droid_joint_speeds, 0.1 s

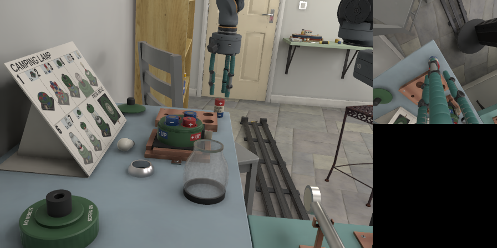R joints -22 66 54 84 -13 49 23, 518 -247 95, 0 -1 -100, -98 -18 0, 49. Torso joints 864. Camera 590 985 406, 3 -94 -34, -100 -6 7

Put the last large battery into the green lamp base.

[0.03, -0.02, 0.17, -0.06, 0.04, -0.12, 0.03, 0.62, 0.000]
